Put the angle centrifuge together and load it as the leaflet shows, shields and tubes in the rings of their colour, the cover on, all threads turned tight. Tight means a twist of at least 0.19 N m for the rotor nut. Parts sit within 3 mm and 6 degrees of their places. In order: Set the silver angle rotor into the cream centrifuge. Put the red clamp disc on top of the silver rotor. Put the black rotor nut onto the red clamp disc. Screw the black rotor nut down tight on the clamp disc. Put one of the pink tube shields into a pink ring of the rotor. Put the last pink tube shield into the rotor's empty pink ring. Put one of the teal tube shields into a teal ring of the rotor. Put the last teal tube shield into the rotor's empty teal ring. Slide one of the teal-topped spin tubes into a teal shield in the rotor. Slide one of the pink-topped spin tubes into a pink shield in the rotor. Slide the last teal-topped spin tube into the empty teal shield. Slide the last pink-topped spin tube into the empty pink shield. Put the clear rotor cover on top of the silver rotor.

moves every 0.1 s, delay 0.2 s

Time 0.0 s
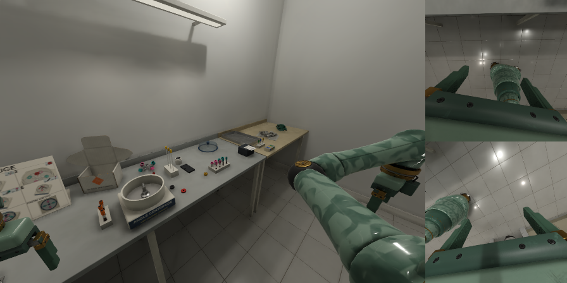C522 R635595337500600500589500546110e566561332 L400594292500600500589500545110e372551226 E473522

hold
E510504
E535513
E566523
E589531
E592532
E573526
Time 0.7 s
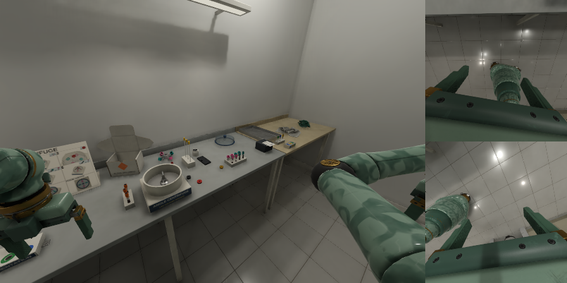C526 R655594305500600500597500525110e587559315 L416592313500600500597500524110e375549255 E485527

hold
hold
hold
hold
hold
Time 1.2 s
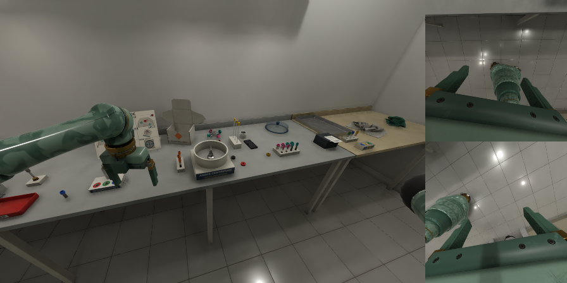C532 R670592264500600500600500500110e606557291 L440590332500600500600500499110e386547286 E500532

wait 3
B501500500
B502499499
R500500500 L500500500 B504499498
B505498497
B506498497
B507497497
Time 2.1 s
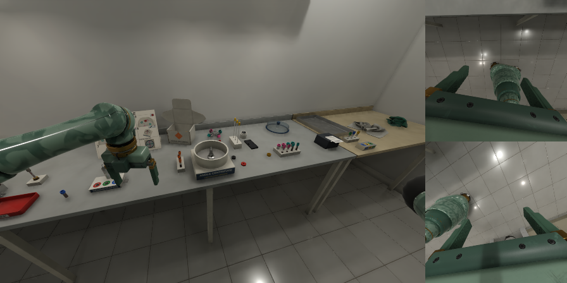C532 R670592264500600500600500500110e606558291 L440590332500600500600500499110e386547286 E500532

B509497496
B510497495
B511496494
B512496494
B513495494
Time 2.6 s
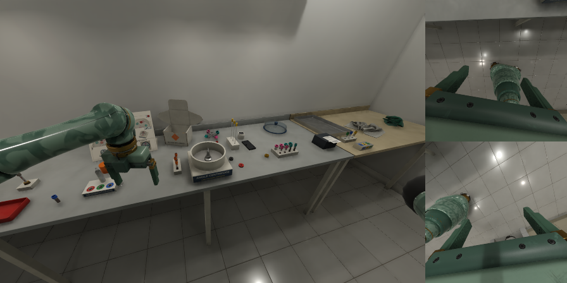C532 R670592264500600500600500500110e607558291 L440591332500600500600500499110e386547286 E500532

B515495493
B516495492
B517494492
B517494492
B519493491
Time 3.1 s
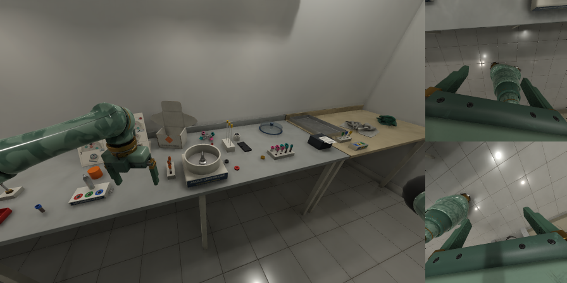C532 R670592264500600500600500500110e607558291 L440591332500600500600500499110e386547286 E500532

B520493490
B521493490
B522493490
B523492489
B523491488
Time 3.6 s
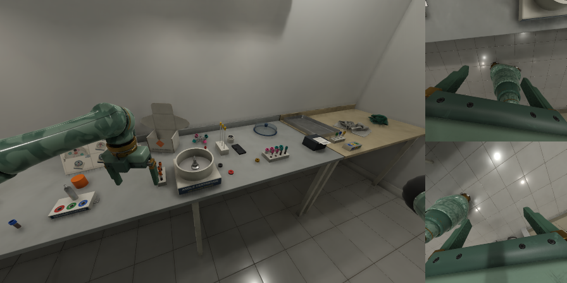C532 R670592264500600500600500500110e606558291 L440591332500600500600500499110e386547286 E500532

B524491488
B525491488
B526491488
B526491488
B527491487
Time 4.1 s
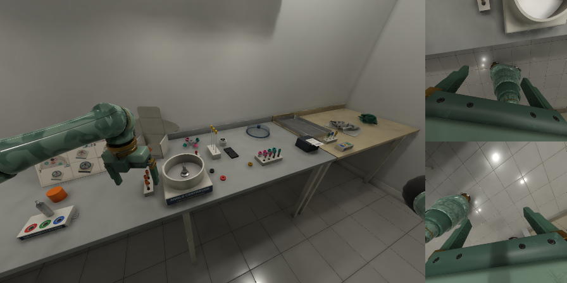C532 R670592264500600500600500500110e606558291 L440591332500600500600500499110e386547286 E500532

B527490486
B528490486
B529490486
B529490486
B529489486
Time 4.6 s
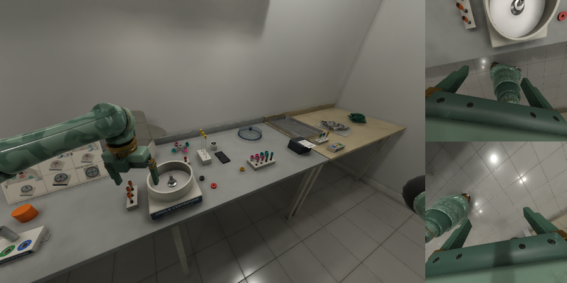C532 R670592264499600500600501500110e606558291 L440590332500600500600500499110e386547286 E500532

B530489486
B530489486
B530489485
B531489485
B531489485
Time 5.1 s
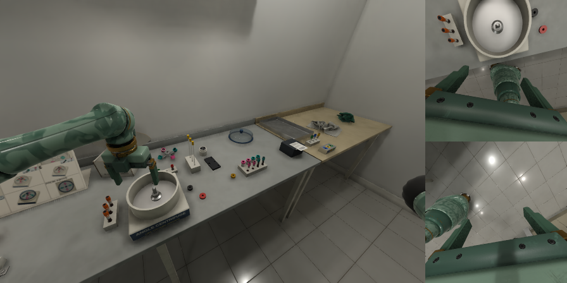C532 R670592264500600500600500500110e606558291 L440591332500600500600500499110e386547286 E500532

B530489485
B531489485
B531489485
B530490485
B530490485
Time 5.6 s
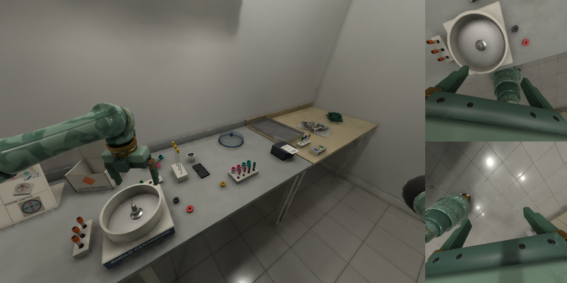C532 R670592264499600500600501500110e606558291 L440590332500600500600500499110e386547286 E500532

B531489486
B530489486
B530489486
B529490486
B529490486
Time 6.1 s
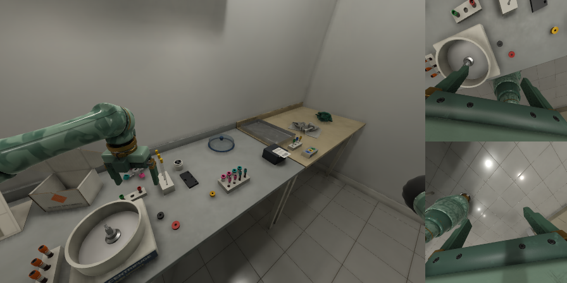C532 R670592264499600500600501500110e606557290 L440591332500600500600500499110e386547286 E500532

B528490486
B528490486
B528490486
B527490487
B526490487
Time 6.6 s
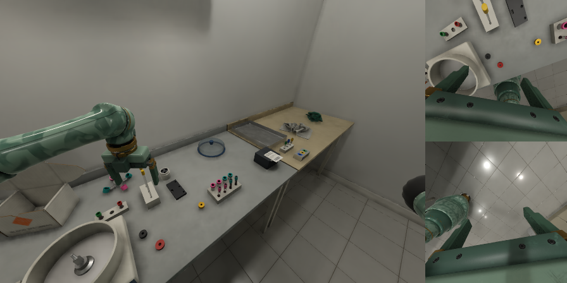C532 R670592264499600500600501500110e606558291 L440590332500600500600500499110e386547286 E500532

B526491488
B525492488
B524492488
B523492489
B522492489
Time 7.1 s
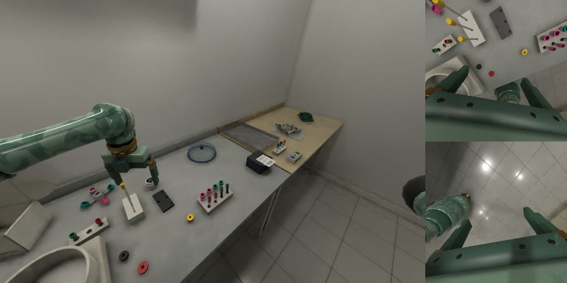C532 R670592264500600500600500500110e607558290 L440591332500600500600500499110e386547286 E500532

B522492490
B521492490
B520493490
B518494491
B517494492
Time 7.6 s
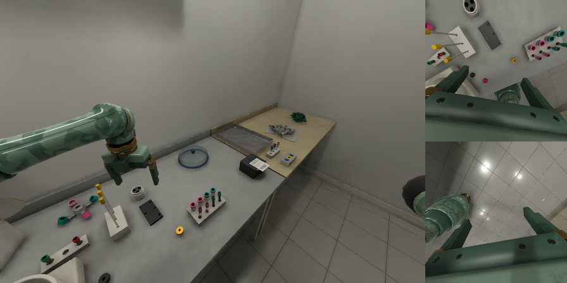C532 R670592264499600500600501500110e606558290 L440591332500600500600500499110e385547284 E500532

B517494492
B516495492
B514495493
B513495494
B512496494
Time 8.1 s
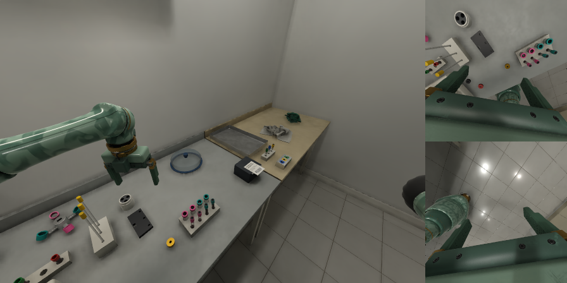C532 R670592264499600500600501500110e606557290 L440591332500600500600500499110e386547286 E500532

B511496495
B510496495
B509497496
B507498496
B506498497
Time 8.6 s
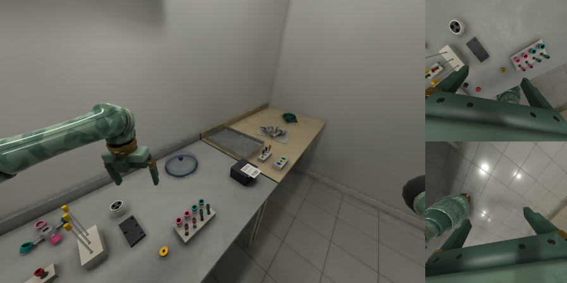C532 R670592264499600500600501500110e606558291 L440591332500600500600500499110e386547286 E500532

B505498498
hold
B502500499
hold
hold
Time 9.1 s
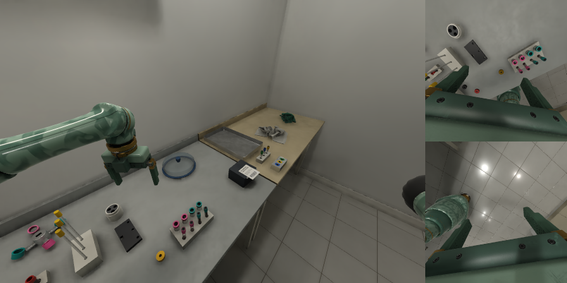C532 R670592264499600500600501500110e606558291 L440590332500600500600500499110e386547286 E500532

hold
hold
hold
R500504500e500502501 L500504500e499499500
R500511500e500508504 L500512500e498500501
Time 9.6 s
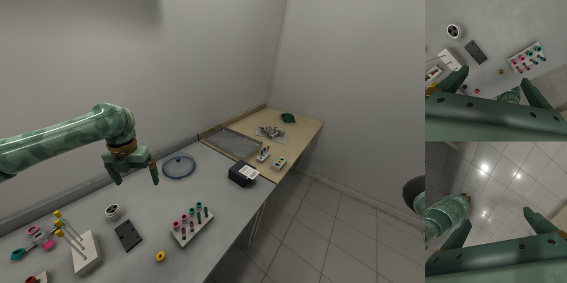C532 R670592264500600500600500500110e606557291 L440591332500600500600500499110e386547286 E500532

R500519500e500515506 L500520500e497507502
R500524500e500519506 L500525501e497513503
R500526500499500500500e500521506 L500526501499500500500e497515503
R500525500e500521506 L500524499e497515503
R499521500e501519506 L500521499e497515502
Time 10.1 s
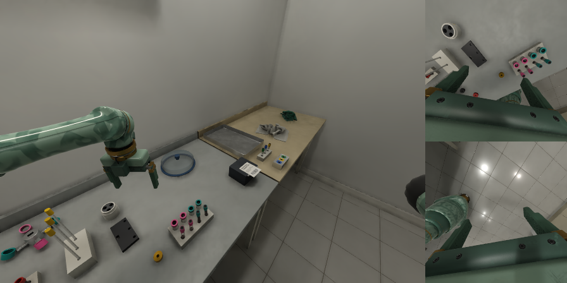C532 R670593261500600499600500500110e607556290 L440592329500600499600500499110e385542284 E500532

R499518499e502516505 L500518500e497515502
R500517499e502514505 L499516499e497513502
R500514499501500500500e503510505 L499512499501500500500e496511501
Re503504504 L500506499e497505501
hold
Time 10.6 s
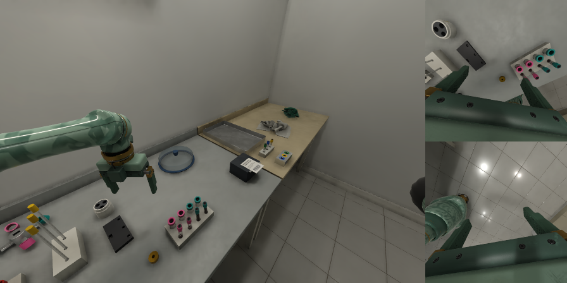C532 R670593257499600499600501500110e607554289 L440592325500600500600500499110e383539281 E500532

L500498499
hold
R500501499
L500501500 E501500
E512502
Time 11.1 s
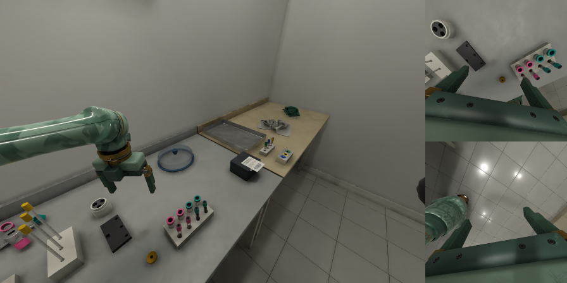C532 R670592256500600500600500500110e608553289 L440590324500600500600500499110e383537280 E500532

E537506
E569512
E601517
E626522
E641524
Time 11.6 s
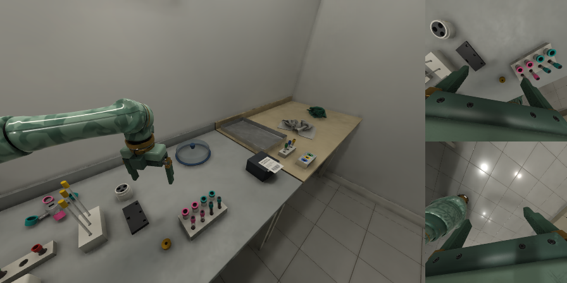C534 R671591215499600500597500476110e619552261 L465589336500600500597500475110e399537307 E514534

E644524
E634523
E612519
E581514
hold
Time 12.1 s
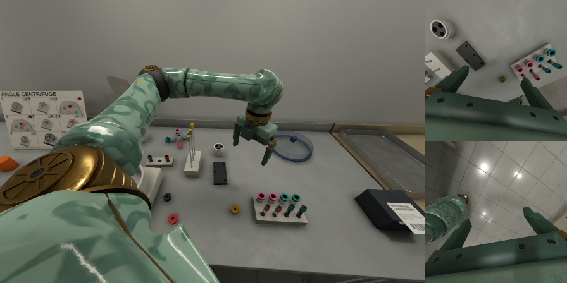C541 R618588105499600500556500417110e610549175 L545587333500600500555500417110e477534356 E556541

hold
hold
hold
hold
hold
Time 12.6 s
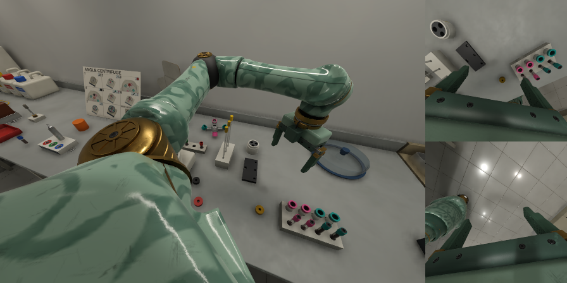C543 R596588088499600500542500409110e600549158 L561586325500600500541500409110e497533359 E565543

hold
L496503514501493501496
L493506530503485501490
L490509543504479502500
L487512552505475502493
L484513556506474502500
L482513555506474502492
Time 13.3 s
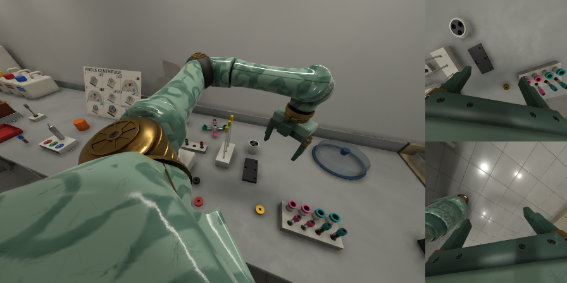C543 R596588088499600500542500409110e600549158 L557590342496600505566506425093e490535361 E565543

L481512555506473501500
L479513556507472500492
L477514554508473500500
L475514553508473500493
L472514551507473500500
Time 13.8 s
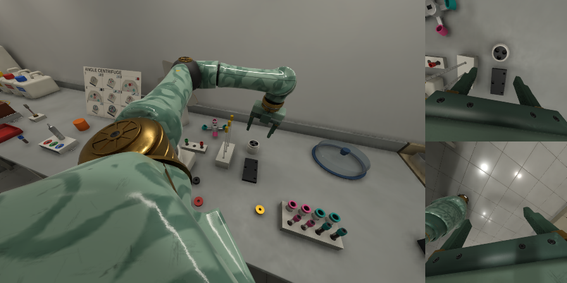C543 R596588088499600500542500409110e600549158 L547598372490599513594514468077e480538362 E565543

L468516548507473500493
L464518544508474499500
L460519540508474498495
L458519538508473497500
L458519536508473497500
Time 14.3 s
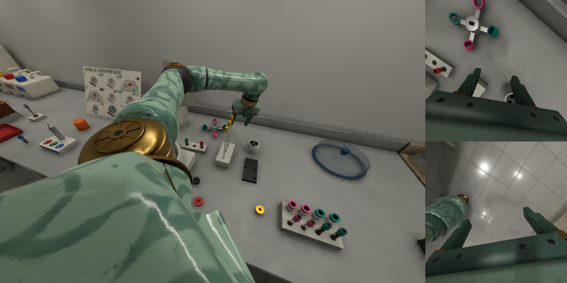C543 R596588088499600500542500409110e600549158 L527608400482597519596513525058e472542363 E565543

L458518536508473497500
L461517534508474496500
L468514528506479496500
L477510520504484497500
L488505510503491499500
